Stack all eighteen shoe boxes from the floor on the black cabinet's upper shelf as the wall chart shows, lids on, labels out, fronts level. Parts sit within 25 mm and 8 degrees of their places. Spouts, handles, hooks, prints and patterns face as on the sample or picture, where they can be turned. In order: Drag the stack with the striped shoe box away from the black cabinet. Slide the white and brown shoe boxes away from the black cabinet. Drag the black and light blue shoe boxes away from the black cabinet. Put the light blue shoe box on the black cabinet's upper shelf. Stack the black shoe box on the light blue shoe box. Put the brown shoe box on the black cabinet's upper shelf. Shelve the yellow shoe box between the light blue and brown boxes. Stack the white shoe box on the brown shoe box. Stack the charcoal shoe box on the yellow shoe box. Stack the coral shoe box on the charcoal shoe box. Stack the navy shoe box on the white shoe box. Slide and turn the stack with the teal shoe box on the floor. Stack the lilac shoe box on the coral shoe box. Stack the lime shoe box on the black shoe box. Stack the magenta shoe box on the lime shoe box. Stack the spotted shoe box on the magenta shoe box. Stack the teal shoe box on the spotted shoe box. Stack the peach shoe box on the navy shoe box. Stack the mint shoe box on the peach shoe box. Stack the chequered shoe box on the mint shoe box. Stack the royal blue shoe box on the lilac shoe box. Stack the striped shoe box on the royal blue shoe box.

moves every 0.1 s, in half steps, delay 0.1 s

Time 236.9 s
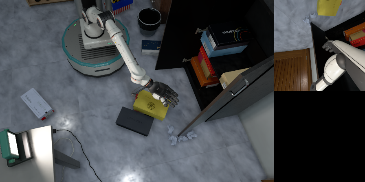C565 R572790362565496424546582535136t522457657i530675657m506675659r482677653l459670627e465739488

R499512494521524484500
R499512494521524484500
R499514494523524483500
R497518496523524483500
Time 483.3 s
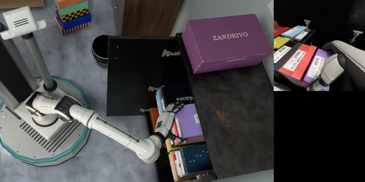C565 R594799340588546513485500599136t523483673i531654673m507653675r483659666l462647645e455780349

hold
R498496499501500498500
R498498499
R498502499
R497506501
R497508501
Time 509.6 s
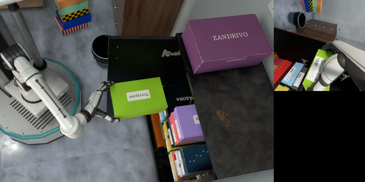C565 R511812370588545518479500598136t522474668i530659670m506658672r483664662l460653642e394760400

R567506513502500496500
R569508514
R565508512
R565506512
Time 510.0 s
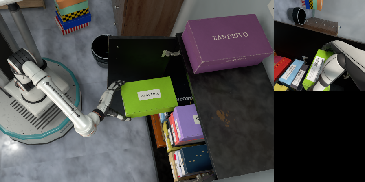C565 R525814373588544519479500598136t522474668i530659670m506658672r483664663l460653642e402762396

R565506512
R564506511
R558504509
R554502509
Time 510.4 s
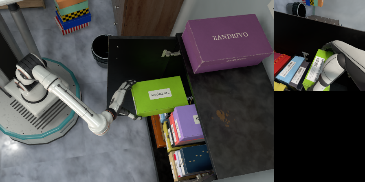C565 R540816375588544519479500598136t522474668i530659670m506658672r483664663l460653642e411766392

R549502509
R546502507
R536502504
R529504505
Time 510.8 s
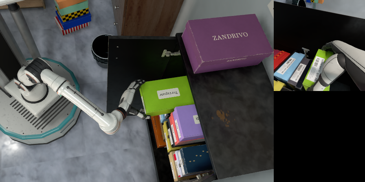C565 R551817377588544519479500598136t522474668i530659670m506658672r483664663l460653642e419770389

R519504503
R511502501
R504498502
hold
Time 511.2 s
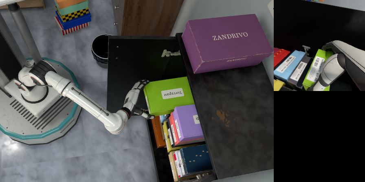C565 R556819378588544519479500598136t522474668i530659670m506658672r483664663l460653642e422773388

R498498499
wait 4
R497496501
Rt496525506m499487503
R498496499
hold
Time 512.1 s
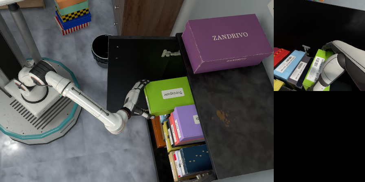C565 R557819378588544519479500598136t522474668i530659670m506658672r483664663l460653642e422773388

hold
R497500501
R497504501
R498508499
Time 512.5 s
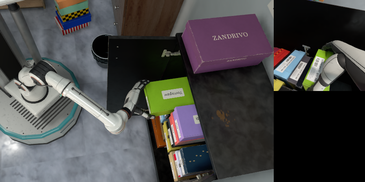C565 R557819378588544519479500598136t522474668i530658671m506658672r483663663l460653642e423773388

R498508499
R498508499
R497508501
R497510501
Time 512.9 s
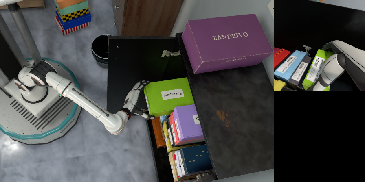C565 R557821378588544519479500598136t522474668i530658671m506658672r483663663l460653642e423773388

R498510499
R498508499
R498510499
R498512499
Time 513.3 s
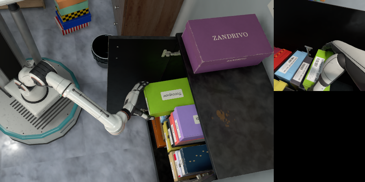C565 R557823378588543519479500598136t521473668i529658671m506658672r483664663l460653642e423773388

R498496499500500500500
Ri501483505m501488502r499492504
hold
hold
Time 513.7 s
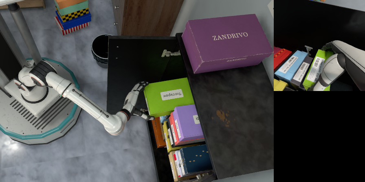C565 R556823378588543519479500598136t521473668i529658671m505658672r483664663l460653642e423773388

hold
Rt498526506r499491504
R499498502499500502500t504521506i500486504m500490502r499493503
Rt498508503i500495502m500496501r500497501
Rt499500500i500501500m500501500r500501500
